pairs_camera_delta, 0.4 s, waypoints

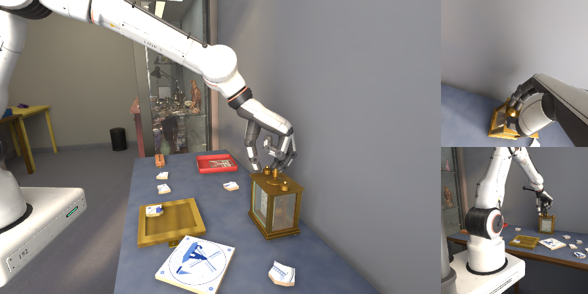R 129 53 639, -1 96 29, 100 1 -1, 26, tips 22 43 177, 34 89 178, 9 91 178, -14 58 83, -31 58 75. Base. Camera 398, -1 -96 -30

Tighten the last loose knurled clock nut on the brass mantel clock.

position x=+0 y=-1 z=-1 rotation rx=+0.5 ry=-18.0 rz=-5.8 thumb thumb_x=+0 thumb_y=-1 thumb_z=+0 index index_x=+0 index_y=+1 index_z=+0 middle middle_x=+0 middle_y=+0 middle_z=+0 ring ring_x=+0 ring_y=-1 ring_z=+8 little little_x=+0 little_y=-1 little_z=+7 | base forward=+0 left=+0 turn_left=+0.0
